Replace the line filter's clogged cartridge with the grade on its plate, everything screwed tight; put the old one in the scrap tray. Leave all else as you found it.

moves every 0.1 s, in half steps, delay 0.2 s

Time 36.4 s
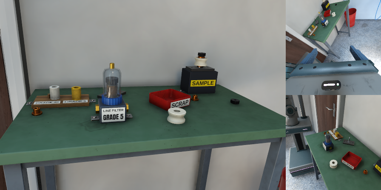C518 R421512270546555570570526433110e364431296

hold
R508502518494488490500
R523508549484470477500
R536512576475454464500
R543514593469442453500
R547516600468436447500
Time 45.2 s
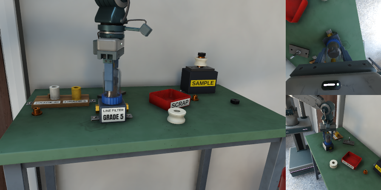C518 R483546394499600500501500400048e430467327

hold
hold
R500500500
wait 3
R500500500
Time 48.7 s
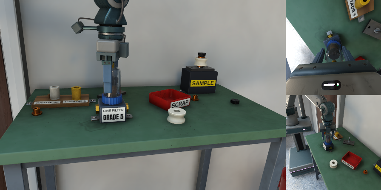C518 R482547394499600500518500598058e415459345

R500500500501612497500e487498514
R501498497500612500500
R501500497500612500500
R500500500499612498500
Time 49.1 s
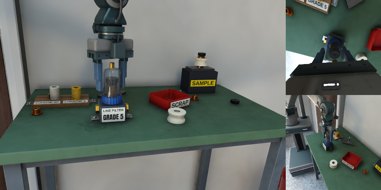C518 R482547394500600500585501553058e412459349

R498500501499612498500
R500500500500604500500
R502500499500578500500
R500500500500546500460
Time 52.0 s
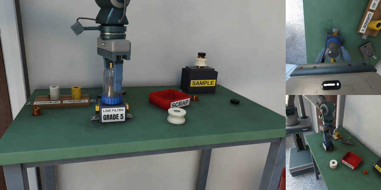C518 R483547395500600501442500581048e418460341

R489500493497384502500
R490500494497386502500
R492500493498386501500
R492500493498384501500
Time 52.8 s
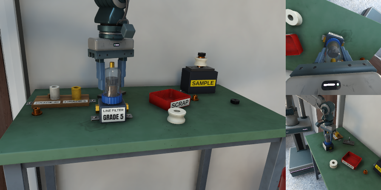C518 R482546394499600500427500432048e426463332

R498498497500386500500
R499498498500392500500
R499498498500432500500
R498498501500474500500
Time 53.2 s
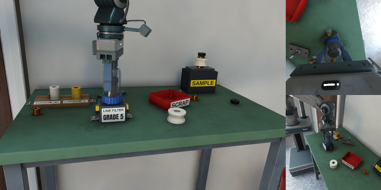C518 R482546394499600500501500400048e430466327

hold
hold
R498498501500500500510
hold
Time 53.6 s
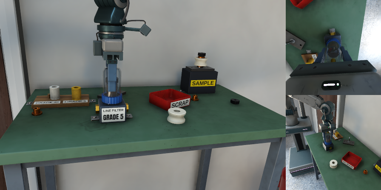C518 R482546394499600500522500402048e431467326

hold
hold
R501502497500508500500
R501502497500546500500
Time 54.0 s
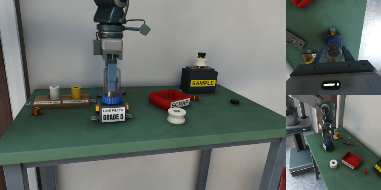C518 R482546394499600500522500402058e431467326

R499500498500588500500e488490511
R498500501499608498500
R500500500499612498500
R500498500500612500500
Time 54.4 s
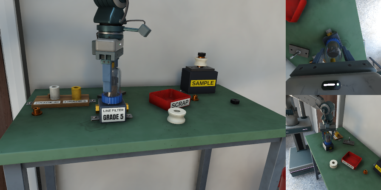C518 R482546394499600500479500402058e430466327

R502498499500612500500
R501500497500612500500
R499500498500612500500
R500500500500612500500
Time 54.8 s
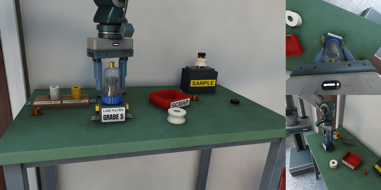C518 R482546394499600500414499449058e425463332

R500500500498612501500
R500500500498612501500
R502500499499612498500
R501498497499612498500
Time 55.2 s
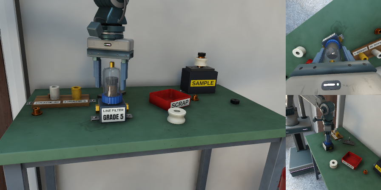C518 R482547394499600500404499529058e421461337

R499498498500612500500
R500500500500612500500
R500502500500610500500
R500500500499610498500
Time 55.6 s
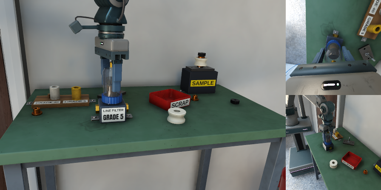C518 R482546394499600500457500590058e418460341

R500500500499612498500
R500500500500612500500
R502500499500612500500e490500515
R501498497499612498500
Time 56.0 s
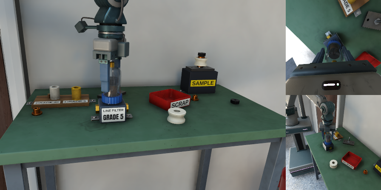C518 R482546394499600499536501593058e414459346

R499500498499612498500
R500500500501612497500
R500500500502612499500
R499500498500612500500
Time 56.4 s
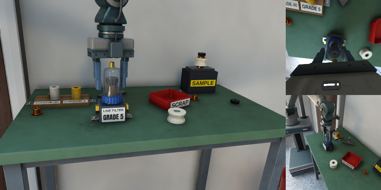C518 R482546394499600499593501536058e411459350

R499500498500606500500
R500500500500580500500
R500500500500550500460
R502500499499524498460
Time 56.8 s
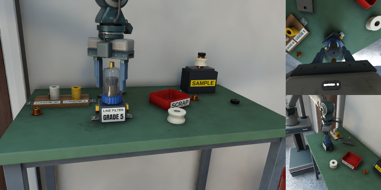C518 R482546394499600500592501460058e408460355

R500500500500506500460
R500500500500500500490
R500500500499500498490
R500500500500500500490
hold
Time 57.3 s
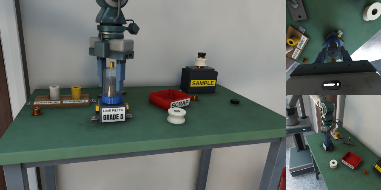C518 R482547394499600500584501446048e407461356

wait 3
R500500500500452500500
R498500501500406500500
R498500501500386500500
R497500502500384500500
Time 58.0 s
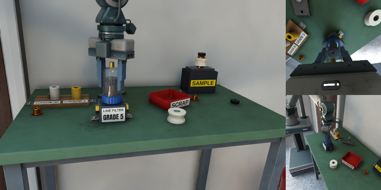C518 R482546393499600500594501466048e408460356

R497500502500384500500
R492500502500384500500
R492500502501382502500
R489500501499382503500
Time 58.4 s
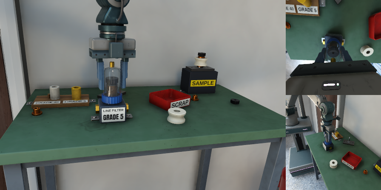C518 R483546393500600500588500547048e411460351

R489500501499384503500
R487500501499384503500
R486500499499382503500
R485500497499382503500
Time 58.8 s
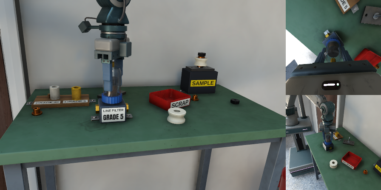C518 R484546394500600500523500597048e415460346

R485500494499384503500
R485500494499384503500
R487500494498384501500
R486500492498384501500
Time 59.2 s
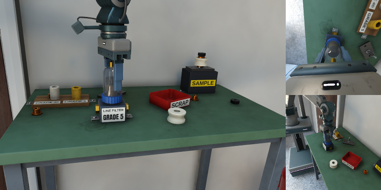C518 R484546395500600501442500581048e418460341

R488500491497384502500
R488500491497384502500
R490500490498384501500
R492500491498386501500
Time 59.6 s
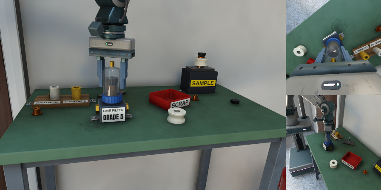C518 R483546395500600501401500510048e422461337

R494500490498386501500
R495500491498384501500
R496500493498384501500
R497498495500384500500
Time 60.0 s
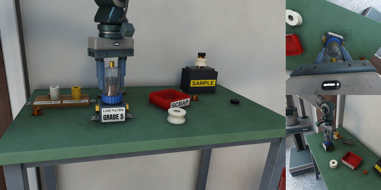C518 R482546395499600500426500433048e425463332

R498498497500384500500
R498498497500392500500e521518477
R499498498500432500500
hold
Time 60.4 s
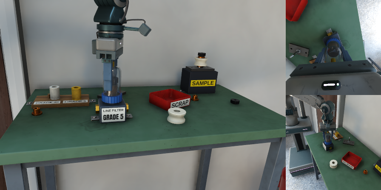C518 R482546394499600500502500400048e429466328

R500500500500496500500
hold
hold
R498500501500500500510
hold
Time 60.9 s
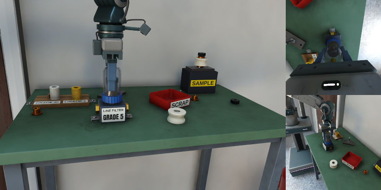C518 R482546393499600500522500402048e431468325

hold
R502498499
R502500499500508500500
R501500497500548500500
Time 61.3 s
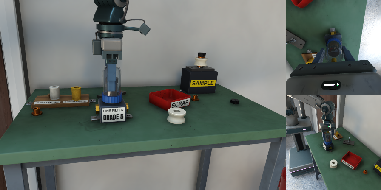C518 R482546394499600500522500402058e431467326

R499500498499592498500
R500500500499612498500
R500500500500616500500
R502500499500616500500
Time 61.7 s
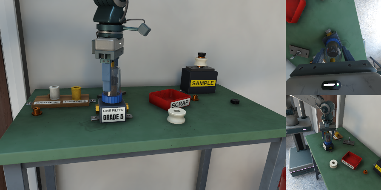C518 R482546394500600500477499403058e429466327

R500498500500616500500
R500498500500616500500
R499500498500618500500
R499500498500618500500
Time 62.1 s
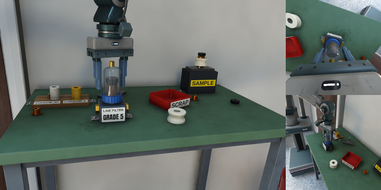C518 R482546394499600500412499453058e425463332

R500500500498616501500
R502500499498616501500
R502500499499616498500
R499498498499616498500
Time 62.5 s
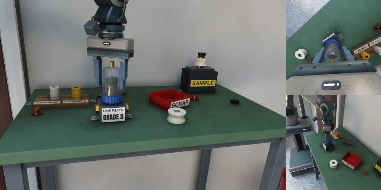C518 R482546394499600500407499537058e421461337

R499500498500612500500
R502500499500584500500
R500500500500550500460
R500500500500522500460
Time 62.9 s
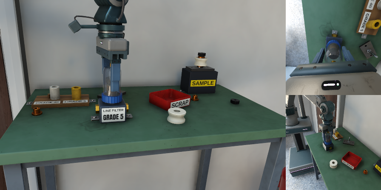C518 R482546394499600500464500593058e417459342

R500500500500508500460
R501500497500500500490
R501500497500500500490
R501500497500500500490
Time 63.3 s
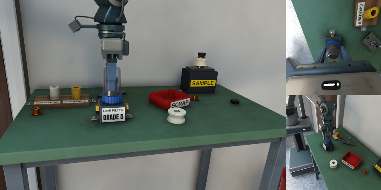C518 R482546394499600500479500598048e416459343

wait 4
R501498497500456500500
R502496499500412500500
R500494500500394500500e520504475
R500494500500394500500
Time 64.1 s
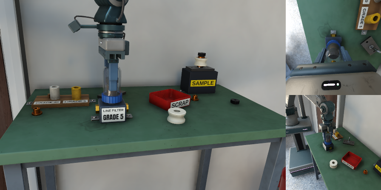C518 R482546394499600500459500591048e417459343

R499494503500392500500
R499494503500392500500
R496494505501394502500
R496494505501394502500
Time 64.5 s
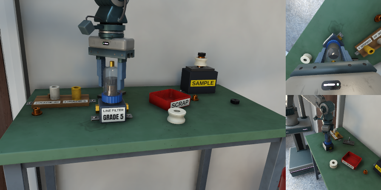C518 R482546393500600499406500535048e420460337

R494494506501392502500
R492494507501392502500
R490494506501392502500
R490494506501392502500
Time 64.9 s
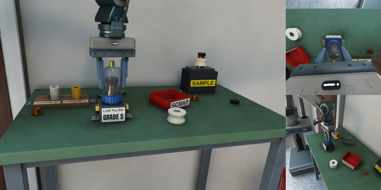C518 R483546393500600500409500459048e424462333

R487494505499392503500
R487494505499394503500
R486494503499394503500
R489500501500400504500
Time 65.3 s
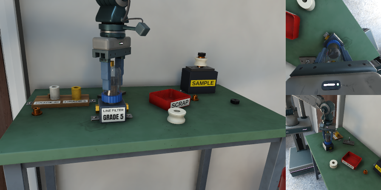C518 R483545393501600499465500406048e428465329

R491502500500436504500
R495504498500476504500
hold
hold
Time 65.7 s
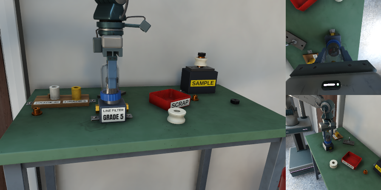C518 R482544394501600500521500402048e430466326

R496474500499534503500
R496444500499568503500
R496420500500590500500
R501418497500596500500
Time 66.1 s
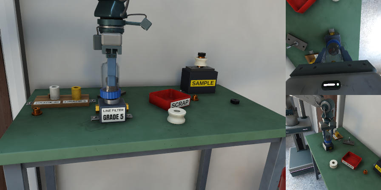C518 R482541394499600500506500400048e430466326

R516438488500592500500
R537464477498586501500
R560488464498590501500
R574500456499600498500
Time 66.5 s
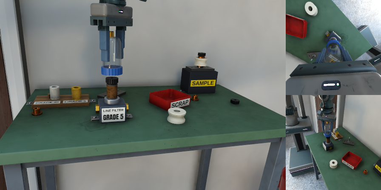C518 R484526392499600500443500418048e424460329

R574510456499606498500
R565520461500606500500
R551538469500606500500e525532504
R537554477499606498500e520526503
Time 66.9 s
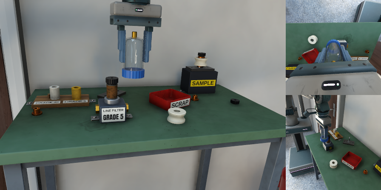C518 R499527383499600500402499478048e428465332

R522570485499606498500
R509582495499606498500
R501590497500604500500
R499590498500596500500
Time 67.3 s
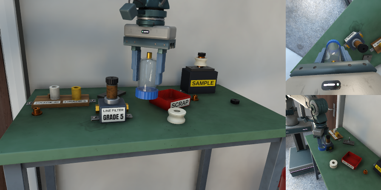C518 R506540379499600500416500554048e432471333

R499572498500560500500
R500550500
R499528498
R499516498
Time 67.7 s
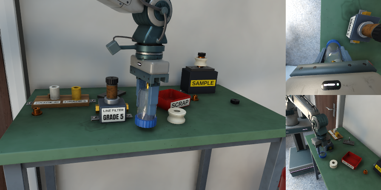C518 R506557379499600500456500590048e433475336

hold
hold
R500502500500500500518
hold
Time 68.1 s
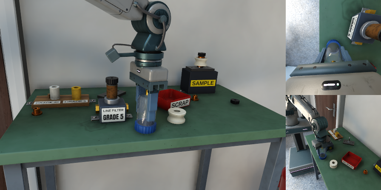C518 R506560379499600500456500590048e434476336

hold
hold
R500494500500506500500
R502468499500530500500
R502436499500558500500
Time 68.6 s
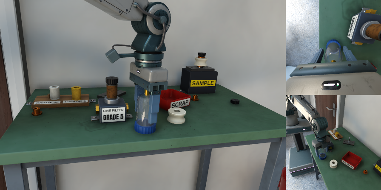C518 R506560379499600500456500590066e434476336

R498410501500580500500
R497404502500594500497
R486424508499598498500
R472452516500596500500
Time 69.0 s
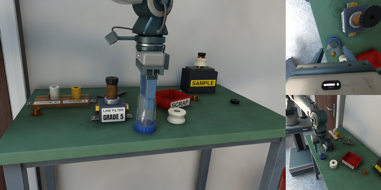C518 R506548379499600500492500600066e431472338

R459476525500600500500
R452490529500606500495
R447496532500610500500
R446494531500610500497
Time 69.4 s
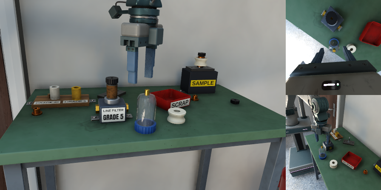C518 R501536382499600500561500579063e424466342

R446494531500610500500
R448498530500610500500
R456506527500606500500
R466514521498600501495
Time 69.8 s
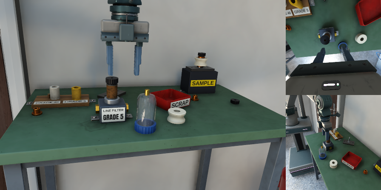C518 R489535389499600500599501511055e414460348

R483524510498576501500
R495530503499550498496
R499526498500526500500
R500516500500508500460
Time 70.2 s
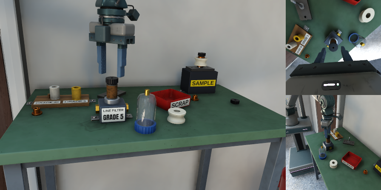C518 R482538394499600500583501445050e407458353

R502508499500500500460
R500506500500498500490
R500506500500498500490
R500506500500498500490
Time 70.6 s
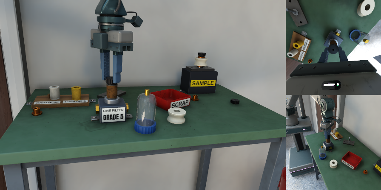C518 R482541394499600500576500435032e407459355

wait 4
R500502500500450500500
R500500500500402500500
R498500501501380502500
R497500502499378503500e520496470
R497500502499378503500
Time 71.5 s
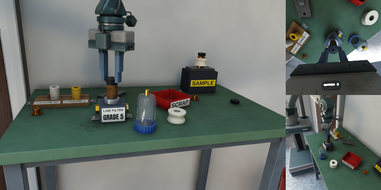C518 R482541394500600500594500465032e408459352

R494500501501378502500
R492500502499378503500
R490500503499378503500
R489500501499378503500
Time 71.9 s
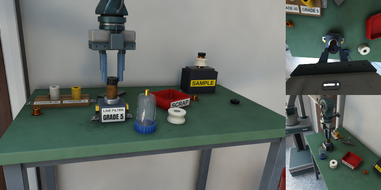C518 R483541393500600500587500550032e412458347

R488500500500378504500
R488500500498378505500
R487500498498378504500
R486500496498378504500
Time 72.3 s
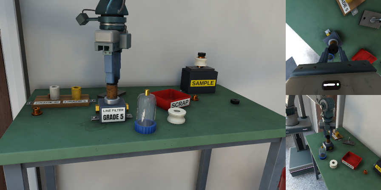C518 R483541394501600500516500599032e416458342

R488500495498378504500
R491500496498378504500
R491500496498378504500
R491500496498378504500
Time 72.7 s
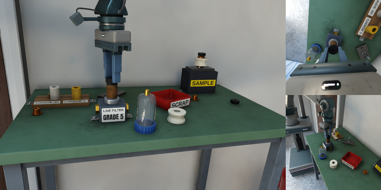C518 R483541394501600500433500575032e419459338

R491500496498378504500
R492498498498378501500
R492498498498378501500
R492498498498380501500e525518475
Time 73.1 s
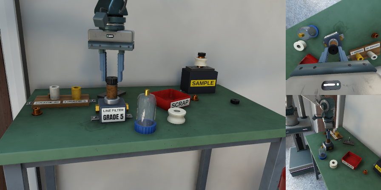C518 R483541394500600500400500495031e423461333

R494498497498380501500
R495498498499378503500
R495498498499378503500
R495498498499378503500
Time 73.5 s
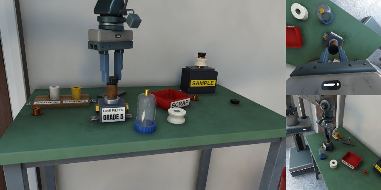C518 R483541394500600500440500420031e428464328

R495498498498386501500
R496498500498428501500
R496498500499472503500
hold
